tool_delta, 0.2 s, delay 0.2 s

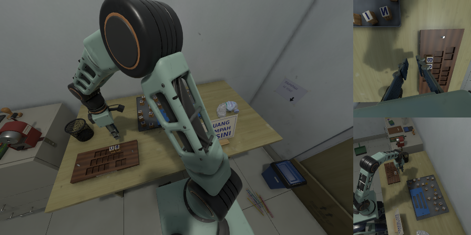R -318 523 340, -1 100 0, 50 0 -87, 28. Base. Camera 603, 0 76 65, 100 0 0

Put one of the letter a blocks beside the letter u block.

R571420500500500458499 B500500500
